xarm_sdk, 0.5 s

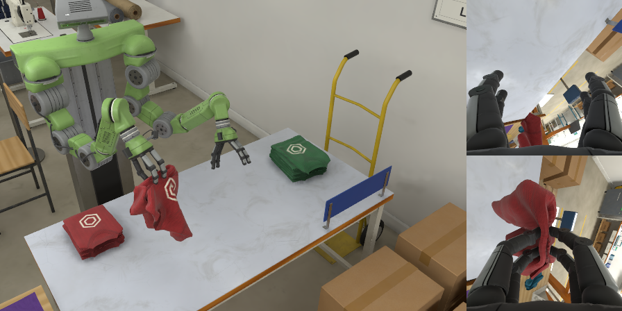R 649 -51 422, 58 18 -79, 77 20 61, 5, tips 18 -8 146, 18 12 147, -18 11 147, -18 -10 146. L 514 341 235, 51 -14 -85, 78 49 39, 126, tips 19 74 147, 18 -74 146, -18 -74 146, -18 74 147. Base. Camera 1750 -541 1322, -67 48 -57, 59 81 -1
right.set_servo_cartesian([648.6, -51.1, 421.8, 142.5, -1.3, 105.7])
right.set_gripper_position(30)
right.move_thumb(18.3, -8.1, 145.8)
right.move_index(18.4, 12.4, 147.4)
right.move_middle(-18.4, 11.4, 147.2)
right.move_ring(-18.4, -9.7, 145.6)
left.set_servo_cartesian([513.7, 340.7, 234.8, 155.6, 21.3, 112.9])
left.set_gripper_position(850)
left.move_thumb(18.8, 74.4, 146.8)
left.move_index(18.4, -74.1, 146.3)
left.move_middle(-18.4, -74.1, 146.3)
left.move_ring(-18.4, 73.6, 146.5)
base.move(0.0, 0.0, 0.0)

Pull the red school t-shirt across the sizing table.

right.set_servo_cartesian([641.5, 22.6, 481.5, 133.8, -3.3, 110.9])
right.set_gripper_position(0)
right.move_thumb(18.2, 22.4, 125.9)
right.move_index(18.4, -32.6, 114.8)
right.move_middle(-18.4, -32.7, 114.3)
right.move_ring(-18.4, 31.1, 115.8)
left.set_servo_cartesian([511.7, 346.3, 230.6, 152.4, 16.4, 103.0])
left.move_thumb(18.8, 73.5, 146.9)
left.move_index(18.4, -74.0, 146.1)
left.move_middle(-18.4, -74.0, 146.1)
left.move_ring(-18.4, 73.9, 145.9)
base.move(-0.1, 0.2, 0.0)
